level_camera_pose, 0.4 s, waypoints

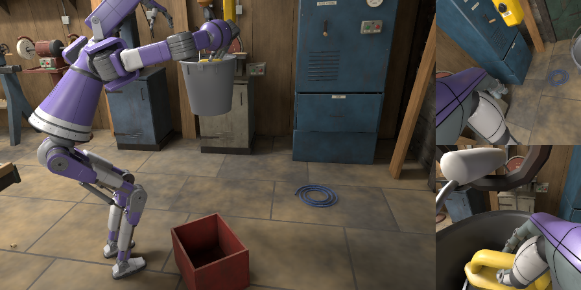R -50 245 1556, -57 81 17, 25 -3 97, 23, tips 15 27 124, 21 66 125, 4 65 125, -12 63 122. L -308 87 1800, 0 100 0, -85 0 -53, 96, tips 15 12 123, 21 -106 124, 4 -106 125, -13 -107 122. Camera 1301, -2 41 91, 100 6 0
R487561639443581517525497597023t500500500i500500500m500500500r500500500 L423522700500600500415500447096t500500500i500500500m500500500r500500500

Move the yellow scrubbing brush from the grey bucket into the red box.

R487561639443581517525497597022t500499500i500501500m500494501r500491500
